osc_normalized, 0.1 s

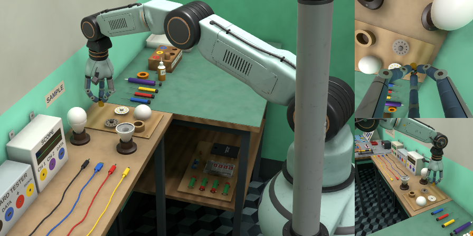R 694 -28 93, 8 0 -100, 99 9 8, 13, tips 0 -14 147, 12 8 148, -13 7 147. Camera -241 869 828, 48 -69 -54, -82 -57 0

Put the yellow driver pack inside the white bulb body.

[-0.093, 0.038, 0.063, 0.000, 0.000, 0.000, 1.00, 0.000, 0.000, 0.000, 0.000, 0.000, 0.000, 0.000, 0.000, 0.000]
